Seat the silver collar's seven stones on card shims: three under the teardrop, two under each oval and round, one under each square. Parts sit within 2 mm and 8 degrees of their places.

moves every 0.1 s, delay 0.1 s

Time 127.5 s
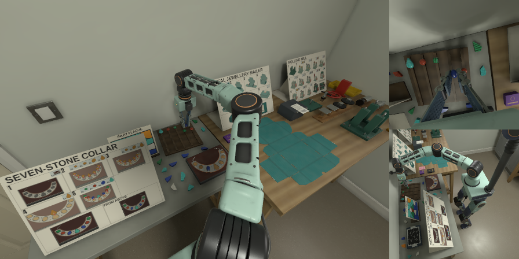C543 R486659424499600504585499553017e542579353 E471543

R531500458498491500500e548491477
R531500458498491500500e545494475
R532500458498491500500e542495473
R532501459498492500500e538493471
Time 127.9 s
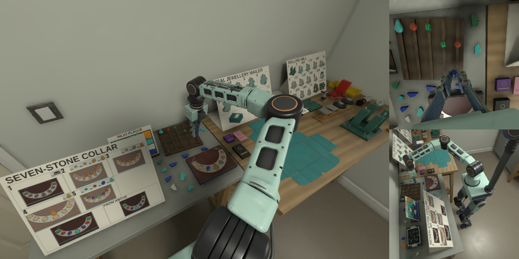C543 R500659405498600504577499564017e563575341 E471543

R532501458499491500500e537493468
R531500458499491500500e535494466
R531500458499491500500e532496465
R531501459498491499500e529496464
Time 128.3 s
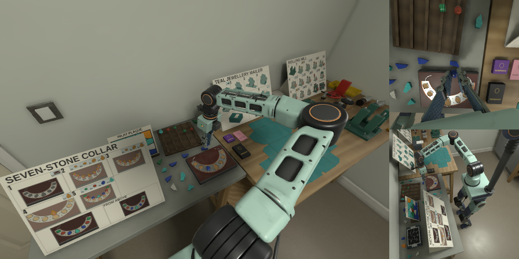C543 R513659387497600504567499574017e579572325 E471543

R528502463498492499500e525497466
R524503469499493500500e520499469
R518505477499495500500e515501476
R514506482499496500500e510501482
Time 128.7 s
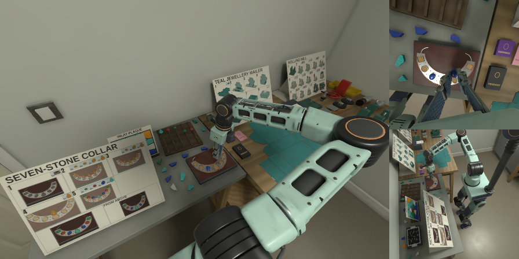C543 R525660372497600503559500581017e589572311 E471543

R509505488e506501489
R506504493499499500500e504503494
R503503497
hold
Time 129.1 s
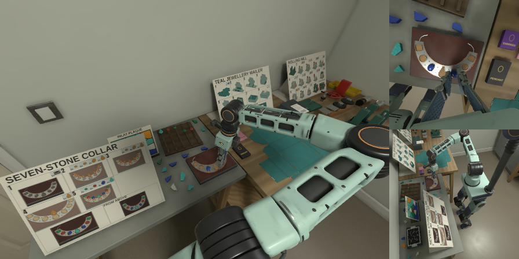C543 R527662369497600502558501582017e591573307 E471543

R500501500
hold
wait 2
R500502501
R500505501500499499500
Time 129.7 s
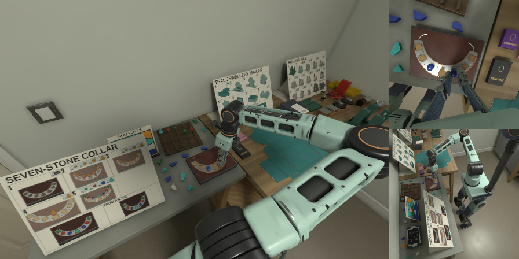C543 R527663369497600502558500582017e591573308 E471543

R500505501
R500503500501500500510
R500501500501500501505
R500500500500500500500
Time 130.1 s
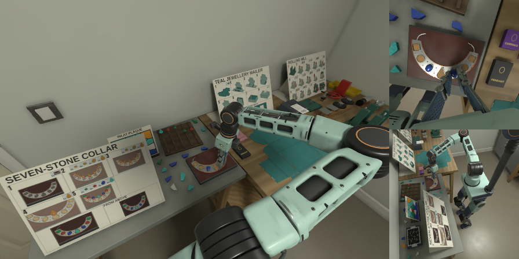C543 R527664369497600502557500582022e591573308 E471543

hold
hold
R500496500
R499491501
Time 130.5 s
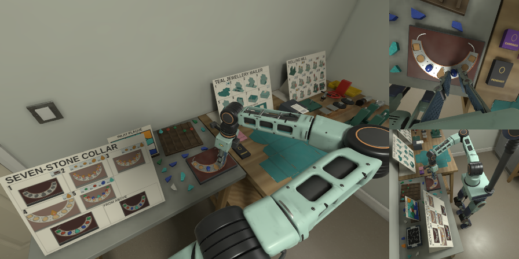C543 R527663369498600502557500582022e591573308 E471543

R496490505500502500500
R493492512500503500504
R488493522500506500500e488501521
R482495530499508500500e483503529
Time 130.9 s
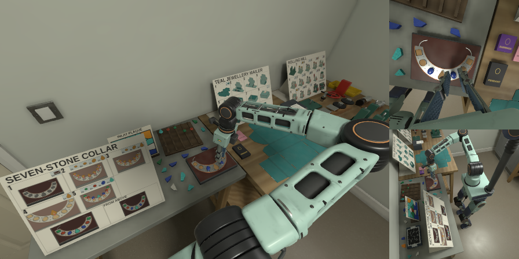C543 R523659377498600502563500578026e587571313 E471543

R478497537499510500500e477502535
R475499541500511500500e472503538
R474500543500511500500e469505538
R474500543500512499500e467506535
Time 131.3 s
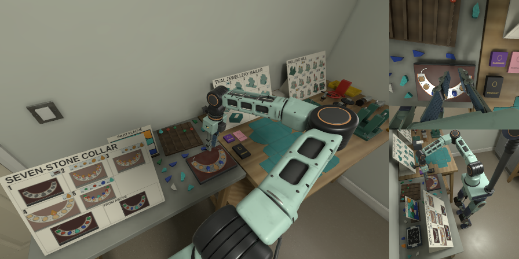C543 R512659395498600500575501566026e575573330 E471543

R473499544501512499500e464507534
R474500543501511500500e463507531
R474500544501512500500e461508529
R475501542501512500500e459508527
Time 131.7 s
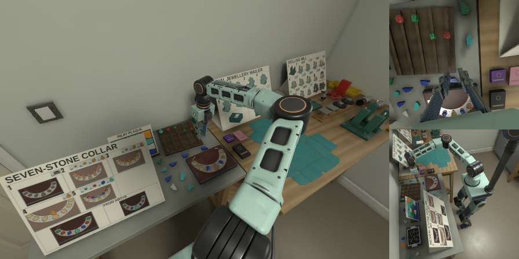C543 R500659414499600500586501552026e558577344 E471543

R477502539501510500500e460510523
R481504533501508499500
R486507525501507499500
R489508519501506500500
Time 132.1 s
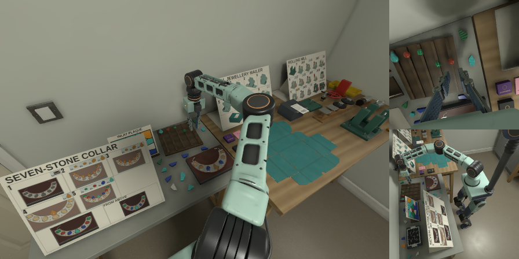C543 R492661427500600499591500541026e541581353 E471543

R493507513
R497506508501502500500
R499505504
hold
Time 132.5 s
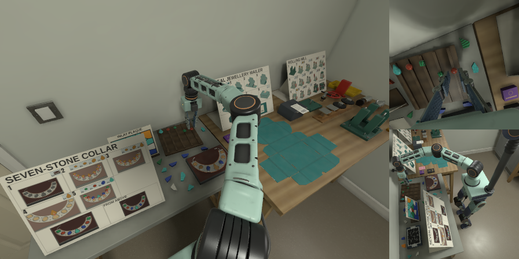C543 R491663430500600499592500538026e535583355 E471543

R500501500
hold
hold
R500505500
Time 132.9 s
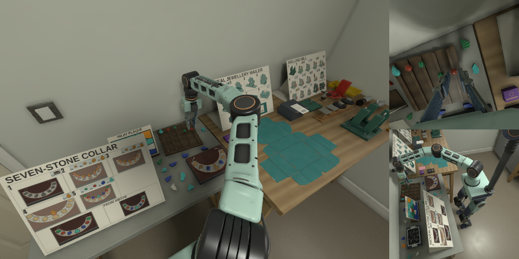C543 R491664430500600500592500538026e536583355 E471543

R500510500
R500511500
R499507500
R499504500
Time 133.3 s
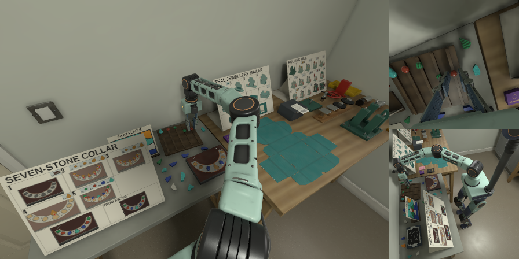C543 R490667430500600500592500538026e536585355 E471543

hold
hold
R501500499500500500492
hold
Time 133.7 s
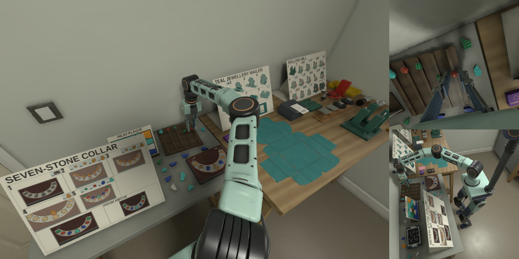C543 R491668430500600500592500538023e536585355 E471543

R500500500
hold
R500500500500500500497
hold
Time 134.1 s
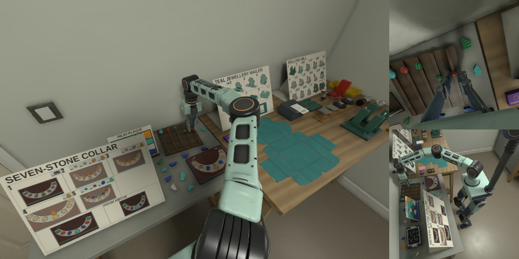C543 R491668430500600500592500538019e536585355 E471543

R500499500500500500496
R500495500500500500508e501501500
R500489499
R501486494500499500500
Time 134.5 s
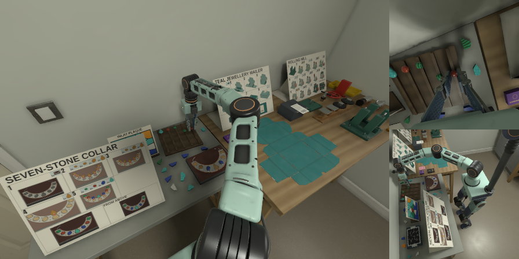C543 R490665430500600500592500538019e536585355 E471543

R503485487500498500500
R504485476500497500500
R506488466500496500500e531487487
R507493459499495500500
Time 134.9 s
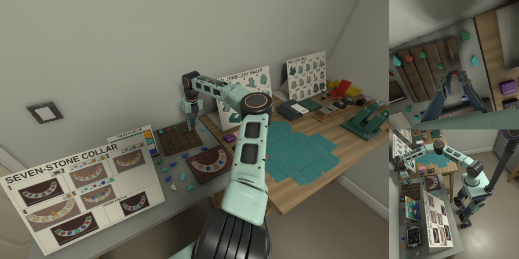C543 R492659420500600501591499542019e547578351 E471543

R508498455499495500500
R509501452499495500500e533488479
R509501450498494500500e531492479
R508500452498494500500e526492480
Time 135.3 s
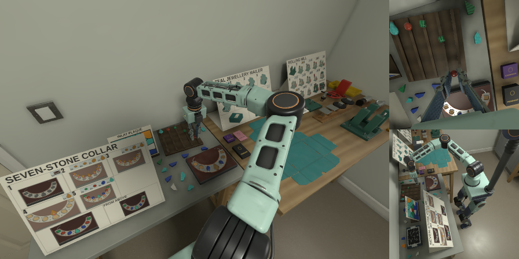C543 R496659396500600501586499551019e562573341 E471543

R508500452499495500500e524491479
R508501452499495500500e524493478
R508501452498494500500e523495478
R507502458498495500500e518495481
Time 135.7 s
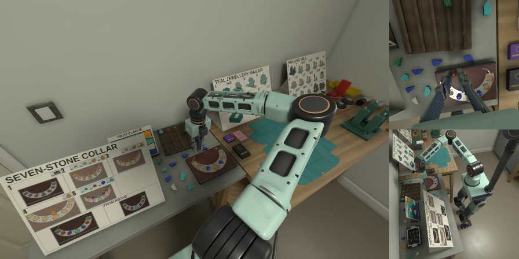C543 R500659378500600501582499557019e572569331 E471543

R506504463499496500500e515496483
R505505472499497500500e510498488
R504505479499497500500e508500491
R502505487
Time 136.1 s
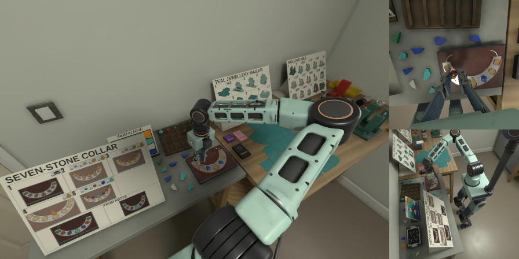C543 R502660365500600501579499561019e578567325 E471543

R501504492499499500500
R501503496
R500502499
hold
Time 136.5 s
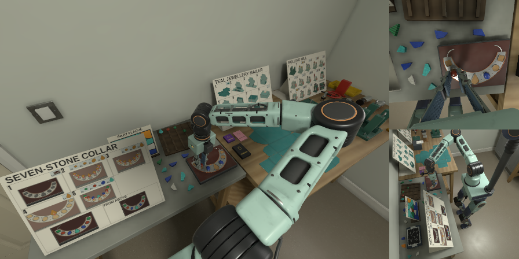C543 R502662362500600500579500562019e578568325 E471543

hold
hold
R501503500
R501505499
R501505499
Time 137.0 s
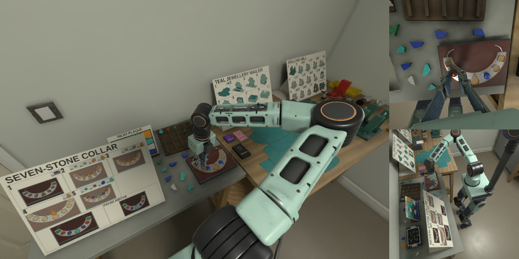C543 R502663362500600500579500562019e578568325 E471543

R500503500500500500510
R500501500500500500505
hold
hold
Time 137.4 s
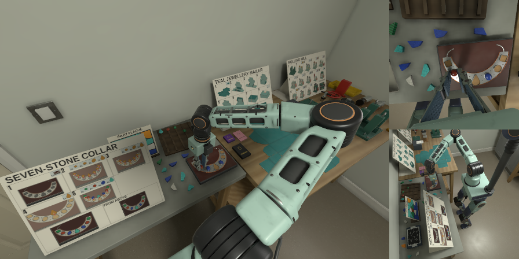C543 R502664362500600500579500562024e578568325 E471543

hold
R500496500
R499492501
R496490505
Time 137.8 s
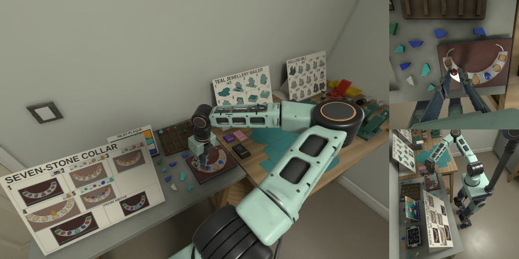C543 R502662362500600500579500562024e578567324 E471543

R492491511501501500503e494500507
R486493520501502501500e488503514
R480495528501503501500e482503520
R476497535501504501500e476504525
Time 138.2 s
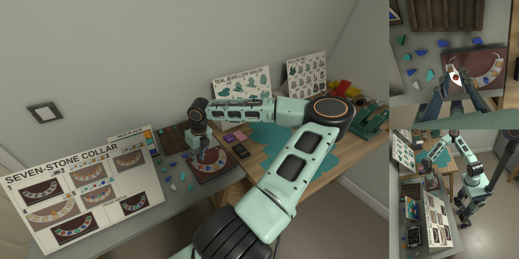C543 R496659371499600501580500559027e573568330 E471543

R473499539502505501500e473505526
R471500541502505501500e469507527
R471500540503505501500e470508524
R471499541503505501500e469507522
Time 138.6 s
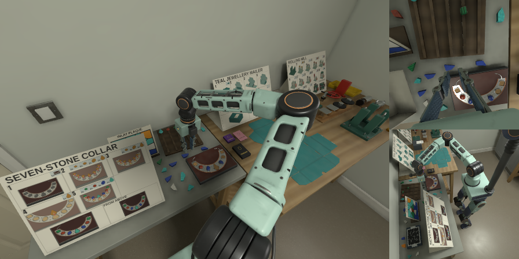C543 R483659390499600503585500552027e560571342 E471543

R472500540503505502500e469508520
R471500541503505502500e466509520
R471500541503505501500e463510519
R471499541503505501500e463510516
